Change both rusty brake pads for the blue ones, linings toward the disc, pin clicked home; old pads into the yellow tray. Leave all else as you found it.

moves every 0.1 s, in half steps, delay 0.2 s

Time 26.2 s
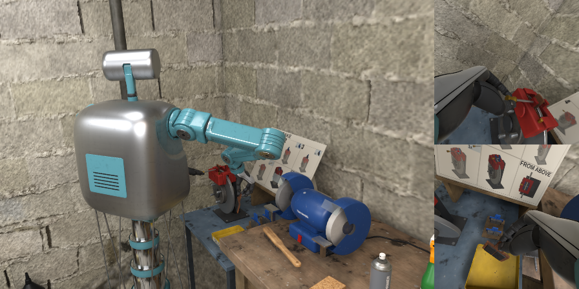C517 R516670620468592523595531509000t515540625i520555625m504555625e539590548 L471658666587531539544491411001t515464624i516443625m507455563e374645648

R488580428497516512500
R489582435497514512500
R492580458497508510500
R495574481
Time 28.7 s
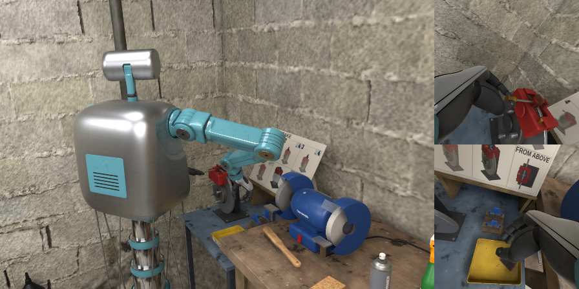C517 R514670620467590527594532509020t515529624i521564625m504564625e539590547 L471658666587531540544491411001t515464624i516443625m507455563e374645648

R491424579507486487500
R488428581507484487500
R481434585507484487500
R472446589509484485500
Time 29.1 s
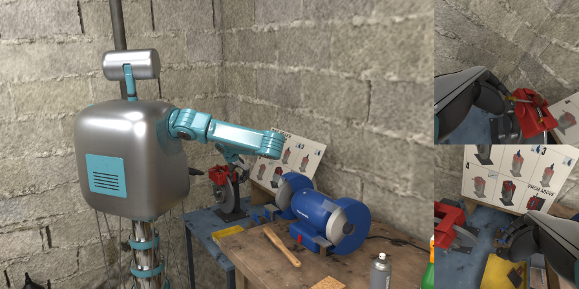C517 R512654636473592528595522521020t515529624i521564625m504564625e540593557 L471658666587531540544491411001t515464624i516443625m507455563e374645648

R458462592509484485500
R447480594509484485500e479534609 Lt503486495
R442494590508484488500
R444504581507486489500
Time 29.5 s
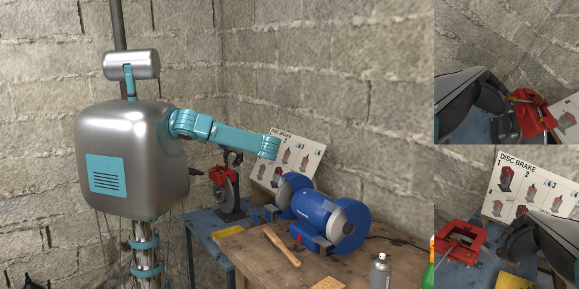C517 R506643655478593530594511533020t515529624i521564625m504564625e539601575 L471658666587531540544491411001t515464624i516443625m507455563e374645648

R450510568505488491500
R466514550505494493500
R481516533503498498500
R491512515
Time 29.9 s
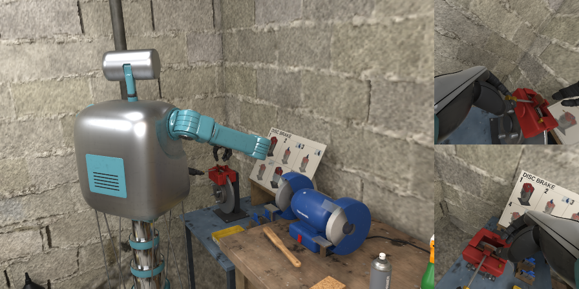C517 R495643672483593532590502543020t515529624i521564625m504564625e532607595 L471658666587531540544491411001t516464624i516443625m507455563e374645648

hold
hold
R500500500
hold
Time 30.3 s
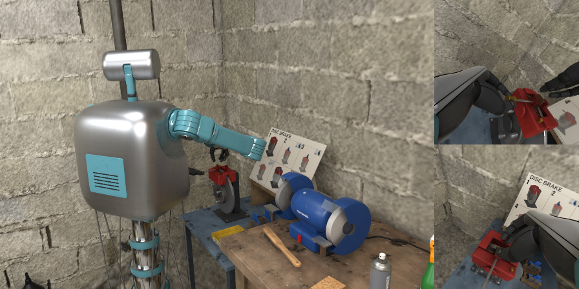C517 R492645677484593533590500544020t515529624i521564625m504564625e529609599 L471658666587531540544491411001t516464624i516443625m507455563e374645648

R500508500
R502516499
R502526499e501504494
R500530500
R500526500
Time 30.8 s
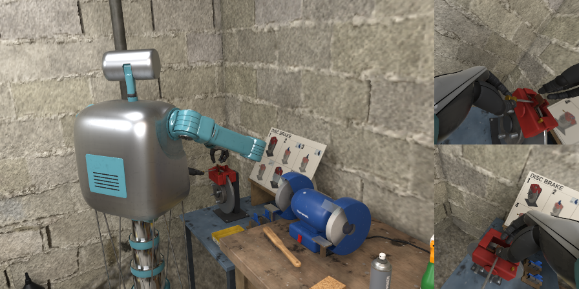C517 R492647677484593533590500544020t515529624i521564625m504564625e529609598 L471658666587531539544491411001t516464624i516443625m507455563e374645648

R500520500
R500510500
R500504500
Lt501486495
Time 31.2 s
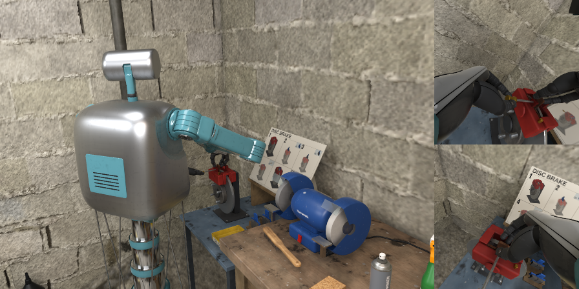C517 R492652677484593533590500544020t515529624i521564625m504564625e529611597 L471658666587531539544491411001t516464624i516443625m507455563e374645648

hold
Rt500503500i500497500m500497500
Rt500505500i500495500m500495500
Ri500495500m500495500
Rt500504500i500494500m500495500
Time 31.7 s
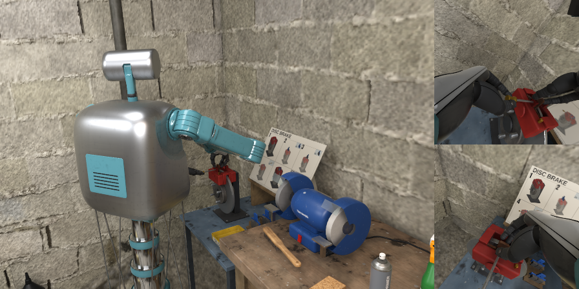C517 R492652677484593533590500544020t515529624i521564625m504564625e529611597 L471658666587531540544491411001t516465624i516443625m507455563e374645648

Rt500504500i500494500m500495500
Ri500494500m500495500
Rt500504500i500494500m500495500
Rt500498500i500498499m500494499
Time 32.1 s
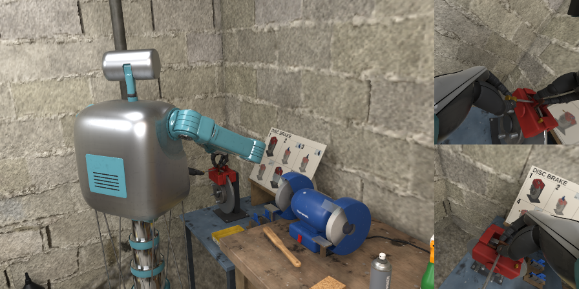C517 R492652677484593533590500544008t515535624i521557626m504558626e529611597 L471658666587531540544491411001t516465624i516443625m507455563e374645648

Rt500503499i499496498m500499499
Rt501509497i499493497m500498498
Rt501514495i499490496m500497497
R499500498m500496497
